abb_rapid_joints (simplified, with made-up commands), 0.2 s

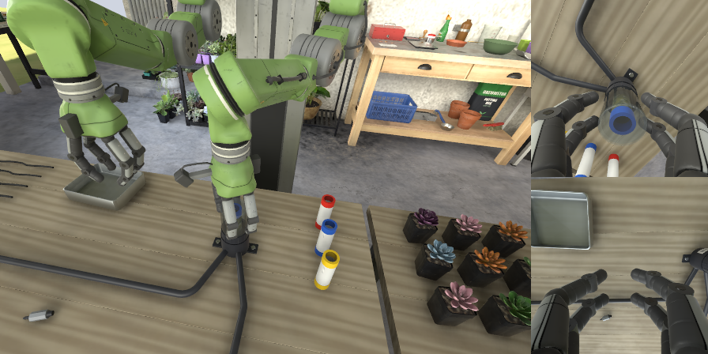R joints 2 -12 81 44 120 148 28, 512 -210 165, 0 0 -100, 0 100 0, 30, tips 18 -23 147, 18 23 146, -18 23 146, -18 -23 146. L joints -22 -2 71 32 135 126 -171, 518 23 100, 0 0 -100, -85 -53 0, 54, tips 18 35 147, 18 -35 146, -18 -35 146, -18 35 147. Torso joints 739. Base. Camera 842 121 477, -77 -10 -63, -17 98 5
T_ROB_R: MoveAbsJ [1.7,-12.3,81.1,43.8,120.1,147.7,28.4], v10, fine, tool0;
T_ROB_R: g_MoveTo 29.8;
T_ROB_R: Set_thumb [18.4,-23.0,146.8];
T_ROB_R: Set_index [18.4,22.7,146.4];
T_ROB_R: Set_middle [-18.4,22.7,146.4];
T_ROB_R: Set_ring [-18.4,-22.7,146.4];
T_ROB_L: MoveAbsJ [-21.8,-1.9,70.6,32.4,135.3,126.3,-170.7], v10, fine, tool0;
T_ROB_L: g_MoveTo 53.9;
T_ROB_L: Set_thumb [18.4,35.0,146.8];
T_ROB_L: Set_index [18.4,-34.9,146.5];
T_ROB_L: Set_middle [-18.4,-34.9,146.5];
T_ROB_L: Set_ring [-18.4,34.8,146.7];
Set_torso [739.3];
Set_base [0.0,0.0,0.0];

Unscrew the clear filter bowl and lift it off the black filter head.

T_ROB_R: g_MoveTo 29.9;
T_ROB_R: Set_thumb [18.4,-23.3,146.8];
T_ROB_R: Set_index [18.4,23.1,146.5];
T_ROB_R: Set_middle [-18.4,23.1,146.5];
T_ROB_R: Set_ring [-18.4,-23.1,146.5];
T_ROB_L: MoveAbsJ [-21.9,-2.2,70.8,32.5,135.2,126.4,-170.7], v10, fine, tool0;
T_ROB_L: g_MoveTo 53.7;
T_ROB_L: Set_thumb [18.4,34.6,146.9];
T_ROB_L: Set_index [18.4,-34.9,146.6];
T_ROB_L: Set_middle [-18.4,-34.9,146.6];
T_ROB_L: Set_ring [-18.4,34.5,147.0];
Set_base [0.0,0.1,0.0];
